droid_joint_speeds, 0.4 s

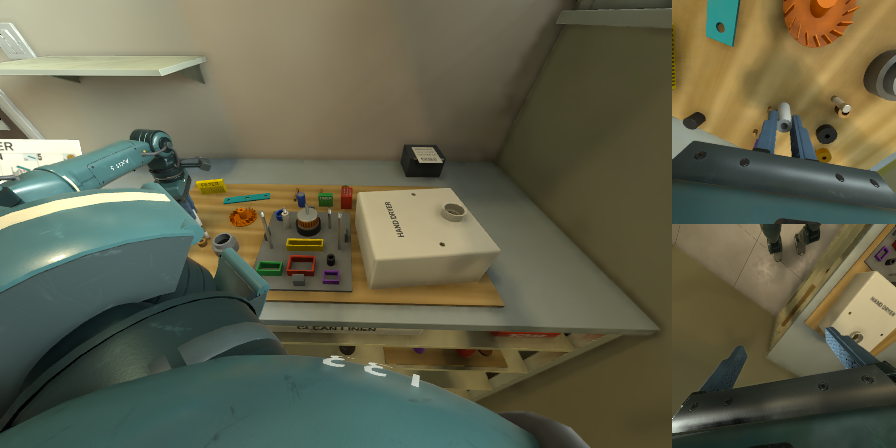R joints 153 27 -121 86 -37 100 -132, 392 -142 434, 0 0 -100, 0 100 0, 110. L joints 105 114 -107 78 -96 86 -64, 183 707 60, 0 1 -100, -49 -87 -1, 18. Torso joints 499. Base. Head 42 43. Camera 91 55 485, 54 49 -68, 67 -74 0

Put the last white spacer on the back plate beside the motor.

[0.00, 0.00, 0.00, 0.00, 0.00, 0.00, 0.00, 0.00, 0.01, -0.03, 0.28, 0.41, -0.04, 0.34, 0.40, 0.90, 0.000, 0.000, 0.000, 0.000, 0.00, 0.00]
